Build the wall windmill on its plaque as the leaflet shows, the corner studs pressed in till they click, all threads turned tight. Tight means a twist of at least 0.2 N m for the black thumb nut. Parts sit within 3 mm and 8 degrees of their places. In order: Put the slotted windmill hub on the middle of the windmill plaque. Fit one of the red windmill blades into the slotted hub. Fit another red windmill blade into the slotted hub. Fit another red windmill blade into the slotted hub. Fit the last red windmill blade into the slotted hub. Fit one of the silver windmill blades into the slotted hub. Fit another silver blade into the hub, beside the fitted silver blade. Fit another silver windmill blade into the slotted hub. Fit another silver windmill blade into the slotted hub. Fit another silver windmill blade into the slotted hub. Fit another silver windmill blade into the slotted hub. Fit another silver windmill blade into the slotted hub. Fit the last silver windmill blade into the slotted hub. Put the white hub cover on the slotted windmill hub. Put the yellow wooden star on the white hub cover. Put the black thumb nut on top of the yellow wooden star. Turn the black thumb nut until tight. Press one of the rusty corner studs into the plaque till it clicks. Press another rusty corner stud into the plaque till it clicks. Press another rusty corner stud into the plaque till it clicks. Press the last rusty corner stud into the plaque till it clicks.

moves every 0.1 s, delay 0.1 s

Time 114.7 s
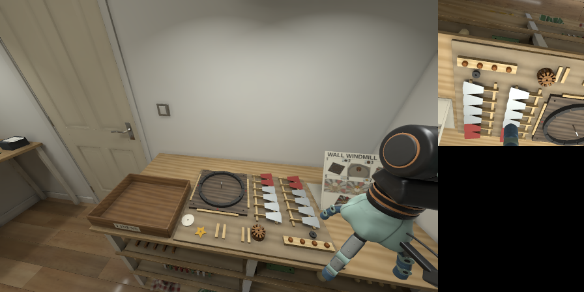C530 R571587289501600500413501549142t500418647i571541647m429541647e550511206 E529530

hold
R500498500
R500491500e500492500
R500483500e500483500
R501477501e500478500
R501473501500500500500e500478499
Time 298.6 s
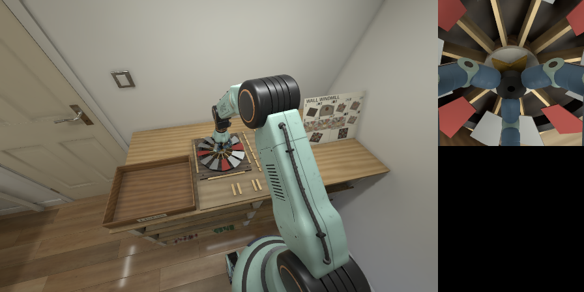C550 R503661383500600501555500416023t500481632i517510632m483509632e526543319 E488550

R500500500500464500500t500495500i504502500m496503500
R500500500501451500500t500494500i505503500m494504500
R500500500501445500500i504502500m496503500
R500500500500443500500i502501500
R500500500500442500500
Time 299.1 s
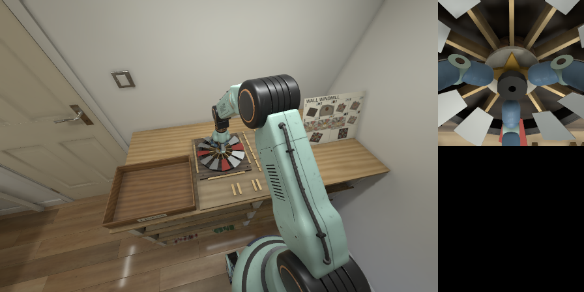C550 R503661383500600501599500489035t500474632i522513632m478513632e526543319 E488550

R501500500501443500500
R500500500501444500500
R500500500501442500500
R500500500500442500500
R500500500500443499500
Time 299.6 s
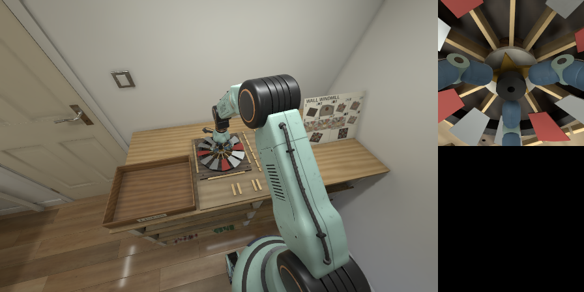C550 R503660383499600501555500583036t500474632i522513632m478513632e526543319 E488550

R500500500501444499500
R500500500501443500500
R500500500500443500500
R500500500500443500500
R500500500501443500500
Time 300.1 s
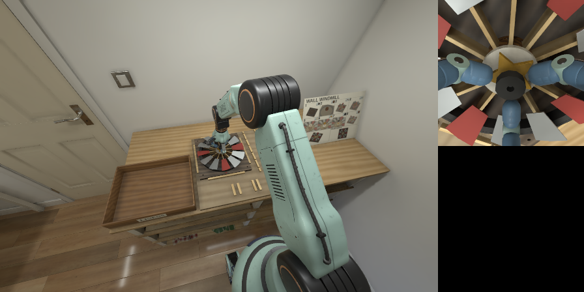C550 R503661383499600501453499588036t500474632i522513632m478513632e526543319 E488550

R500500500501442499500
R500500500501442499500
R500500500500443500500
R500500500500444500500
R500501500501442500500
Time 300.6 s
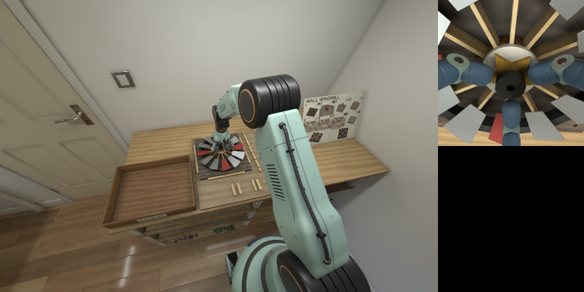C550 R503660383499600501401499511036t500474632i522513632m478513632e526543319 E488550

R500500500501442499500
R500500500501442499500
R500500500501443500500
R500500500501444500500
R500500500501443499500
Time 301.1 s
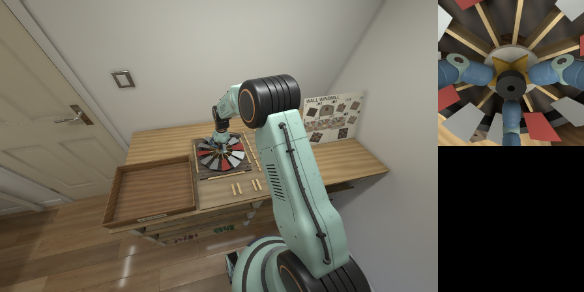C550 R503661383499600501444500417036t500474632i522513632m478513632e526543319 E488550

R500500500500446499500
R500500500500459500500
R500500500500472500500
R500500500500486500500
R500500500500496500500
